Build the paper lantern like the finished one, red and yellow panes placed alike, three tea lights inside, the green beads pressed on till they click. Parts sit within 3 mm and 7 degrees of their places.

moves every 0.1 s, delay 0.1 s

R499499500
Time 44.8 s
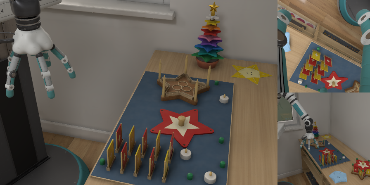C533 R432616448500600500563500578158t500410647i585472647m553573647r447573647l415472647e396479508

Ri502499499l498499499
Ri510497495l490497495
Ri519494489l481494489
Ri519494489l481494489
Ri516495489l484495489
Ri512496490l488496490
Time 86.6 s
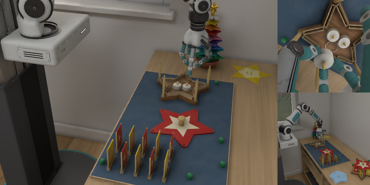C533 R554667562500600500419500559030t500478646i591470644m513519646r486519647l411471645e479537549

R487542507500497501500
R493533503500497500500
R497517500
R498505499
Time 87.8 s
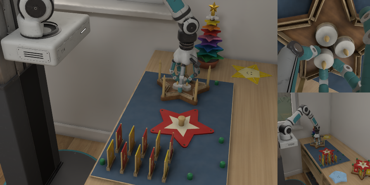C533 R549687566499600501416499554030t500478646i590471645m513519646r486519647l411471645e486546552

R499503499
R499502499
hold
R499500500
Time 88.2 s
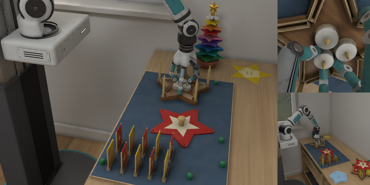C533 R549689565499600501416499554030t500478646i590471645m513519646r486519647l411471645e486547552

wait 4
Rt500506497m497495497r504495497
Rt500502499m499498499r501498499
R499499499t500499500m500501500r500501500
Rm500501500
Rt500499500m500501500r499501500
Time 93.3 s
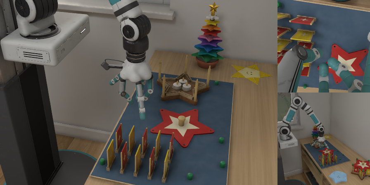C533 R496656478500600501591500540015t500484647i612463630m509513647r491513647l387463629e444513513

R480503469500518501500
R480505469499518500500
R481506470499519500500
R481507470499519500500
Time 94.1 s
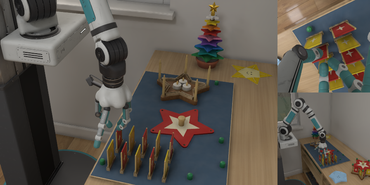C533 R480663452500600501599500486015t500484647i612463630m509513647r491513647l387463629e442519497

R493517491499511500500
R497510497500506500500
R499503500500502500500
hold
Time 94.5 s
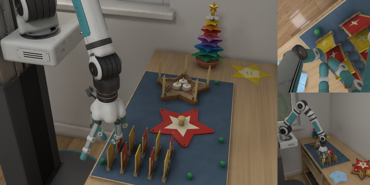C533 R478669448499600501596501472015t500484647i612463630m509513647r491513647l387464629e444522493

hold
hold
hold
R499499502
hold
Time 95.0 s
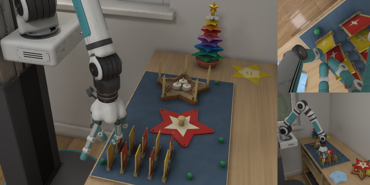C533 R478669448499600501596501472015t500484647i612463630m509513647r491513647l387463629e444522493

hold
hold
R499505502
R499510502500499500500
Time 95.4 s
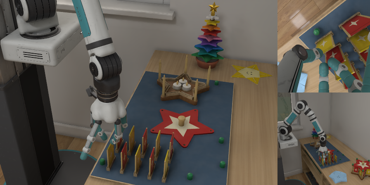C533 R478670449499600501596501472015t500484647i612463630m509513647r491513647l387464629e444522493

R499513502
R500513501
R499511500
R499508500
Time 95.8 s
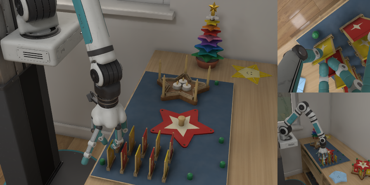C533 R478676449499600501596501473015t500484647i612463630m509513647r491513647l387464629e447525490

R499505500
hold
hold
Rt500502500m499498500r501498500
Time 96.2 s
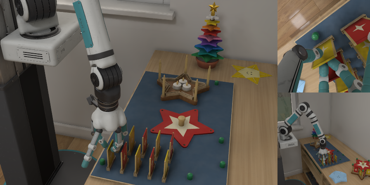C533 R478677449499600501596501473015t500484647i612463630m509513647r491513647l387463629e447526489

Rt500505500m497495500r503495500
hold
Rt500505500m497495500r504495500
Rt500505500m496495500r504495500
Rt500505500m495494502r505494502
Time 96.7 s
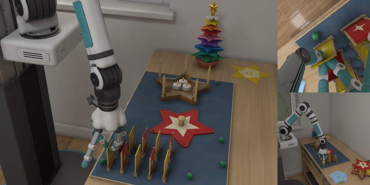C533 R478677449499600501596501473005t500489647i612463630m507508648r493509648l387464629e447526489

Rt500502499m495495500r505495500
Rt500503497i499501501m496496495r504496495l503501503
Ri497501503l505501505
Ri496501503
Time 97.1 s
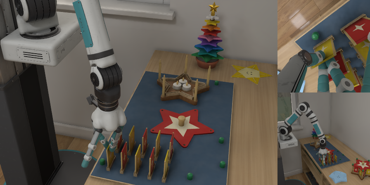C533 R478677449499600501596501473002t500489647i611464631m506506651r494506651l388464630e447526489

Ri497501502l504501503
Rl502501502
Ri496501503l503501502
R499498501i495502504l504501503
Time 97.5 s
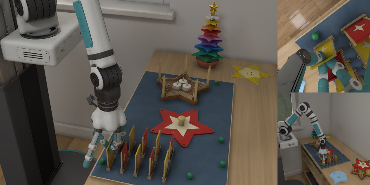C533 R478677449499600501596501473003t500490646i607465634m507507647r494507647l393465634e447526489

R500487501500499500500l502501502
R500474501500498500500l503501502
R500460501500494500500l502501501
R502452504500490500500l500500499
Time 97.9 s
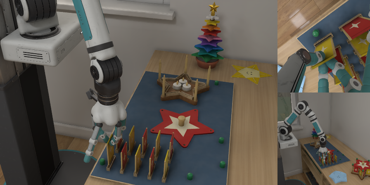C533 R478667449499600501597501477003t500490646i602467638m507507647r494507647l397467637e443520495

R509452513500487500500l501500501
R517457523500487500500
R525468532500487500500
R529478537501487500500l501500500
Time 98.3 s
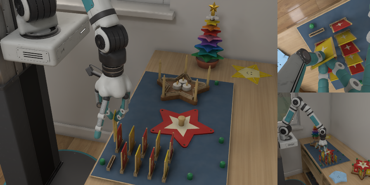C533 R485649458499600500600501496003t500490646i602467638m507507647r494507647l397466638e438512509

R531487540501487500500l498500499
R532492541500488500500l498500499
R533496542500488500500l501500500
R533498542501487499500l499499499
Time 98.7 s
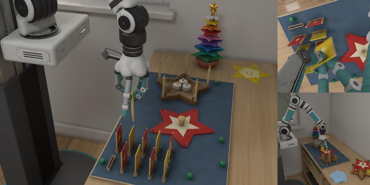C533 R499645476499600499599501515003t500490646i602467638m507507647r494507647l396466637e440511517

R533500542501487499500l498499498
R532500541501488499500l501500500
R532500541501488500500l501501501
R532499541501487500500l502501502
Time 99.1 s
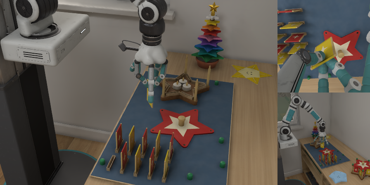C533 R514645494499600500594501533003t500490646i602467638m507507647r494507647l397466637e446512522

R532500542501487499500l501501501
R532499542501487499500l501500500
R532499542501488499500l498499498
R533500541501488499500l500500499
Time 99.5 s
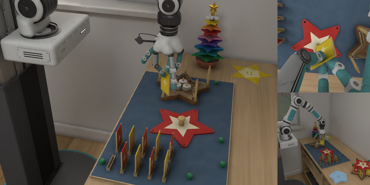C533 R528645512499600500586501551003t500490646i602467638m507507647r494507647l398467638e454515527

R532501541500487500500l501500500
R532501541500487500500
R532501541501487499500
R531501539501488499500
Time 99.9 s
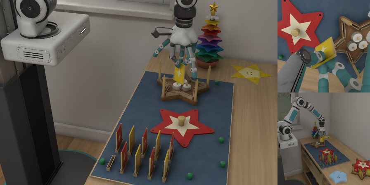C533 R543646530499600500575501566003t500490646i602467638m507507647r494507647l399467638e463520534

R525503532501490499500
R518504524501493499500
R509502512501496499500
hold
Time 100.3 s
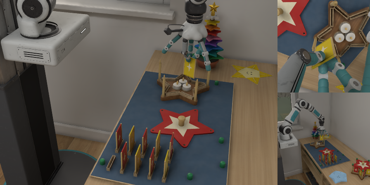C533 R551648541499600500567500574003t500490646i602467638m507507647r494507647l399467638e469525538

R499499499500500500500
hold
hold
hold
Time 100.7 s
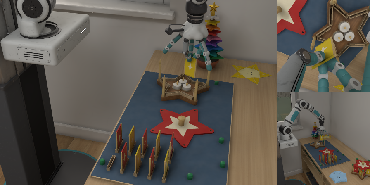C533 R551648541499600500567500574003t500490646i602467638m507507647r494507647l399467638e469525538

hold
R498498498
hold
R498499498
hold
